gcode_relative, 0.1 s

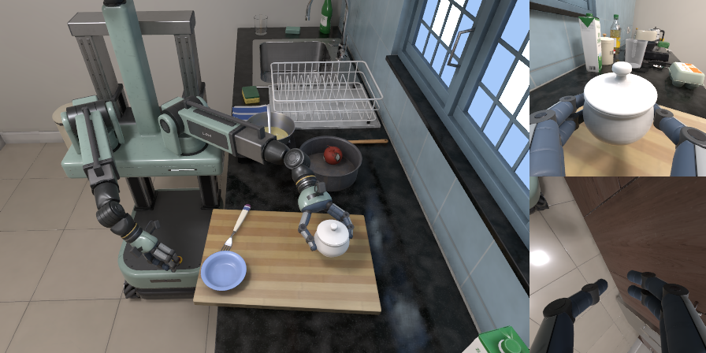R 527 151 712, 20 57 -80, 29 75 60, 27, tips 0 -23 145, 12 21 147, -12 21 147. L 613 618 943, 91 28 -30, 30 -95 0, 78, tips 0 50 145, 12 -46 146, -12 -44 146. Camera 1162 439 1689, -73 2 -69, 3 100 -1

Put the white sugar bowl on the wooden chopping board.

T1 G91 G1 X0.0 Y0.0 Z0.0 A0.0 B0.0 C0.0 S27.0
T2 G91 G1 X-4.4 Y-18.6 Z-2.3 A0.0 B0.1 C-3.8 S63.4
